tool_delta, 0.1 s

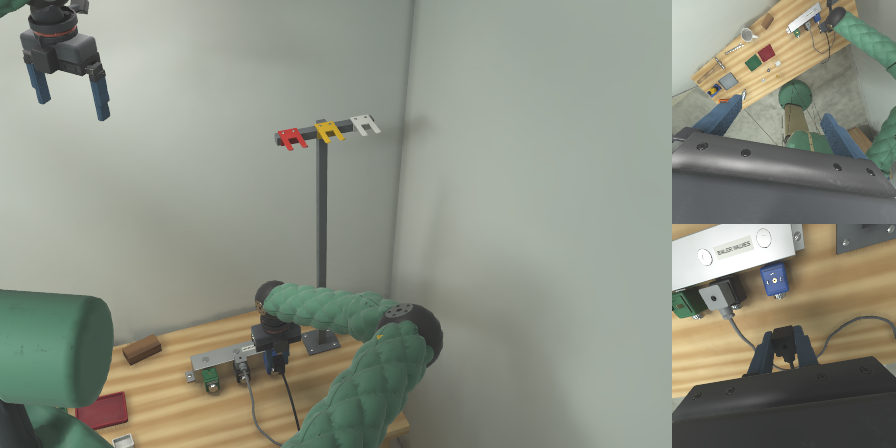R -121 1450 1221, 0 100 -1, 94 0 35, 27. L -418 648 1079, 0 100 0, 91 0 -41, 110. Camera 2298, 1 64 77, 100 -1 0

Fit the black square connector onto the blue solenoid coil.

R537502510500501500473 L501499500500500500500
